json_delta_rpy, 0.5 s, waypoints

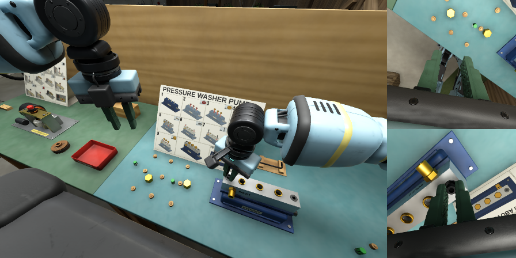R 413 2 136, 0 0 -100, 43 90 0, 12. L 351 277 315, 0 0 -100, 42 -91 0, 28. Base. Camera 156 28 545, 69 25 -68, 34 -94 0

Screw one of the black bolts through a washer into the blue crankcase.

{"right": {"position": {"x": 1.2, "y": -0.7, "z": 0.0}, "rotation": {"roll": 0.0, "pitch": 0.1, "yaw": -59.0}, "grip": 0.00}, "left": {"position": {"x": 0.3, "y": -0.4, "z": -0.5}, "rotation": {"roll": 0.0, "pitch": 0.1, "yaw": 0.0}}, "base": {"forward": 0.1, "left": 0.0, "turn_left": 0.0}}
